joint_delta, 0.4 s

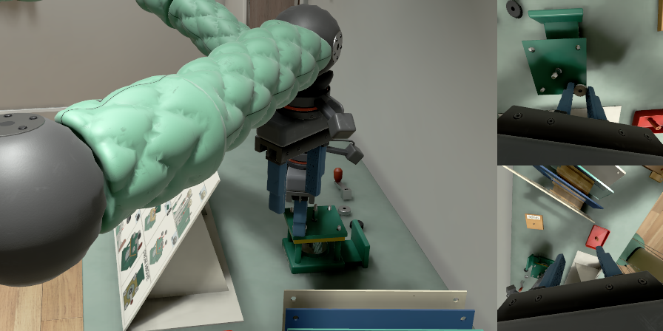R joints 100 37 -99 101 -83 85 113, 789 -112 312, 0 0 -100, -77 -64 0, 58. L joints 86 36 -103 91 86 -74 -136, 841 160 96, 0 0 -100, -19 -98 0, 23. Torso joints 743. Camera 646 -1041 845, 8 88 -46, 100 -7 2

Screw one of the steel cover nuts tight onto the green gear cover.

L501498499499500496501511
